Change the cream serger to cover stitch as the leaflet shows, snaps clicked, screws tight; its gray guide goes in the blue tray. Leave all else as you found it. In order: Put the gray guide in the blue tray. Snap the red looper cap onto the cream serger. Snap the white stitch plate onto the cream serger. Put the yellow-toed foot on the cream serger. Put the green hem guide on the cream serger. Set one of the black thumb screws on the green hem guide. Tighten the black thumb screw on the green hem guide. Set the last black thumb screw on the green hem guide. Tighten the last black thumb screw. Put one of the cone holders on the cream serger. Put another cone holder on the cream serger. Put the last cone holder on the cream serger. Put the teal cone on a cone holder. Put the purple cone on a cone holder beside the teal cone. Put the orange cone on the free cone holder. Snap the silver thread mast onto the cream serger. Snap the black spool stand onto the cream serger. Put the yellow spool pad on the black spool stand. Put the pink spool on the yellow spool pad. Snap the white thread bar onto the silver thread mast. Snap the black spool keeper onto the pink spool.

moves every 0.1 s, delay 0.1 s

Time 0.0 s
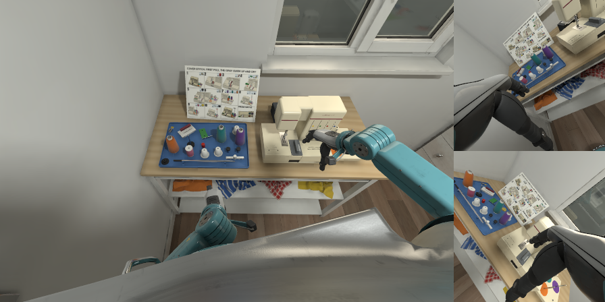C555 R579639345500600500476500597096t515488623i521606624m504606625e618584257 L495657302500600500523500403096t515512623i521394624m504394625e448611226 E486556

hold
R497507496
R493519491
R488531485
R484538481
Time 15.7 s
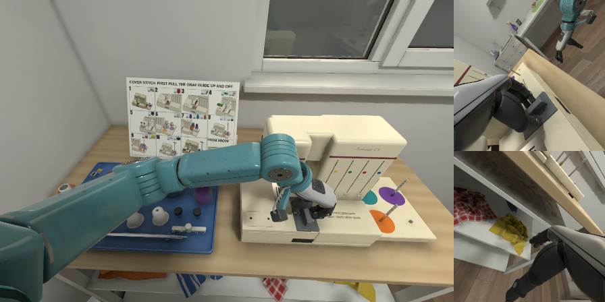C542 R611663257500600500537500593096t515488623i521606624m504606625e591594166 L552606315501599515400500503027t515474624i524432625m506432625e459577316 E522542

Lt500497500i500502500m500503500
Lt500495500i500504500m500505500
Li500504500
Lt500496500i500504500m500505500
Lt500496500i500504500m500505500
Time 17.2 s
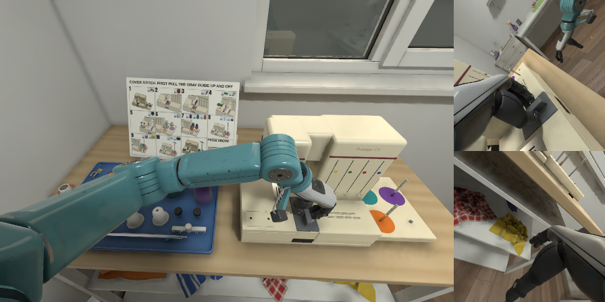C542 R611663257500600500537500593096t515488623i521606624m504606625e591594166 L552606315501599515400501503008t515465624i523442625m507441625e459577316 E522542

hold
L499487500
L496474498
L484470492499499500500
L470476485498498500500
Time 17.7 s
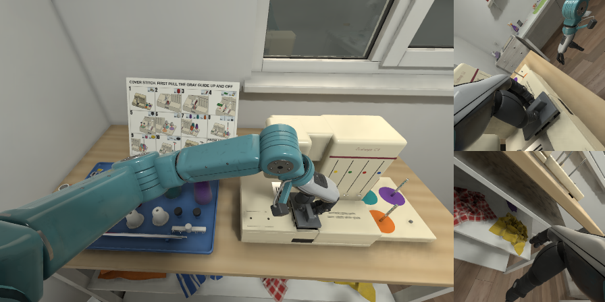C542 R611663257500600500537500593096t515488623i521606624m504606625e591594166 L549598314501599514400501503008t515464624i523441625m507441625e458574318 E522542

L459480480497497500500
L454484479497497500500
L450487486497498500500
L448489495498498500500
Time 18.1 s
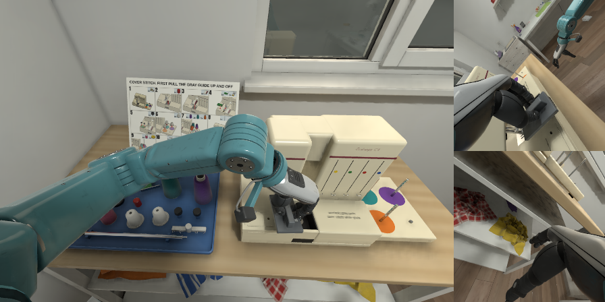C542 R611663257500600500537500593096t515488623i521606624m504606625e591594166 L531591306502599511400502499008t515464624i523441625m507441625e443574319 E522542

L446491505
L447493511
L448494516
L449495520500500501500
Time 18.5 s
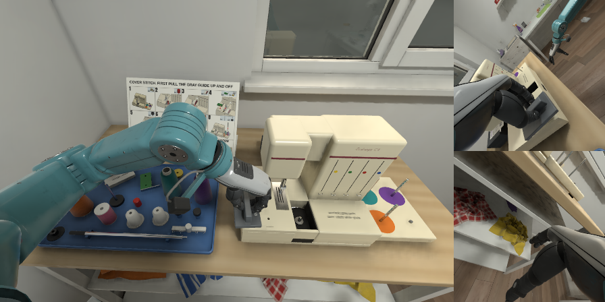C542 R611663257500600500537500593096t515488623i521606624m504606625e591594166 L508587310502599510400502498008t515464624i523441625m507441625e419570315 E522542

L449495522501500501500
L450496524501500501500
L451497525501500501500e450469470
L452497527502501501500e455465468
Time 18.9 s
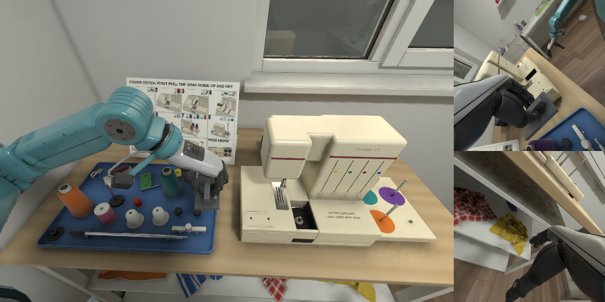C542 R611663257500600500537500593096t515488623i521606624m504606625e591594166 L487585320501599512400501498008t515464624i523441625m507441625e395559304 E522542

L453497527502501501500
L453497528502500501500
L453498528502500501500
L453499528502501501500
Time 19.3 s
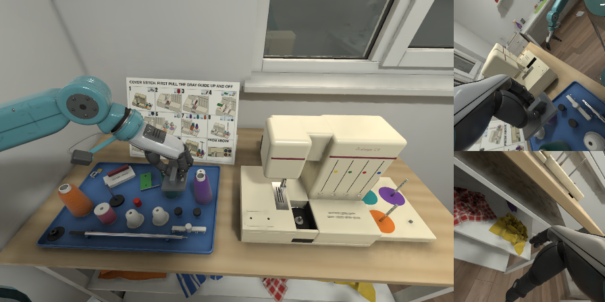C542 R611663257500600500537500593096t515488623i521606624m504606625e591594166 L467584332500599515400501499008t515464624i523441625m507441625e382544291 E522542

L452500528502501501500
L452500527502500501500
L451501526502500501500
L451503524502500501500
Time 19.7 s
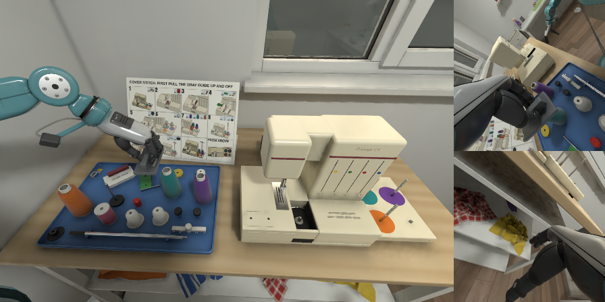C542 R611663257500600500537500593096t515488623i521606624m504606625e591594166 L449584342500599517400500499008t515464624i523441625m507441625e378535284 E522542

L451506523502499501500
L450507521
L449510518501498501500
L450514515501497501500
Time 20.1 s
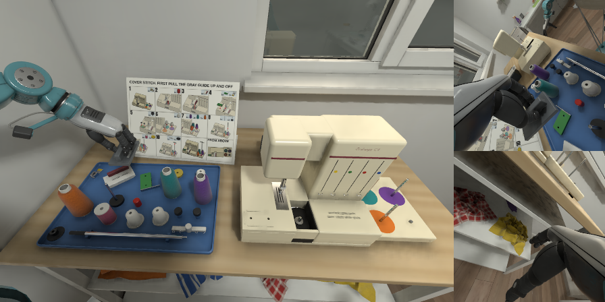C542 R611663257500600500537500593096t515488623i521606624m504606625e591594166 L425587353499598519400500498008t515464624i523441625m507441625e377531281 E522542

L451520509500496501500
L453525503499494500500
L457530495499493500500
L461535488498492500500
